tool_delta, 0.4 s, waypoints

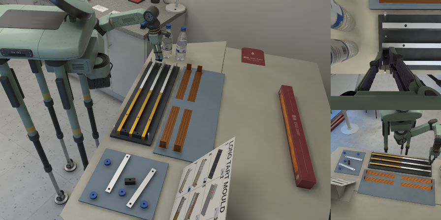R 13 846 1332, 22 97 -5, -25 0 -97, 15. Base. Camera 933, 4 69 72, 100 -5 0

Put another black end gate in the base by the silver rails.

R501500507500500500485 B500500500
